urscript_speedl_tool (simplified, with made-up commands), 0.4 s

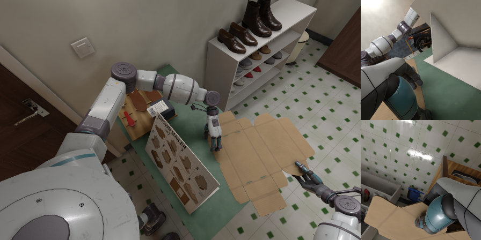R 543 934 247, -39 0 92, -1 100 0, 0, tips 21 46 153, 29 63 155, 6 65 154. L 100 907 378, -12 96 -26, -34 20 92, 66, tips 24 -16 153, 30 -102 155, 6 -103 155. Base. Camera 1735, -6 86 51, 100 7 0

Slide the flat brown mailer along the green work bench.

right: speedl(in_tool([0.000, 0.000, 0.000, 0.00, 0.00, 0.00]), a=5)
right: rq_move(255)
right: set_thumb([0.000, 0.000, 0.000])
right: set_index([0.000, 0.000, 0.000])
right: set_middle([0.000, 0.000, 0.000])
left: speedl(in_tool([-0.027, 0.008, -0.045, -0.02, 0.02, 0.08]), a=5)
left: rq_move(105)
left: set_thumb([-0.003, 0.005, -0.001])
left: set_index([0.000, 0.000, 0.000])
left: set_middle([0.000, 0.000, 0.000])
set_base([0.000, 0.000, 0.000])
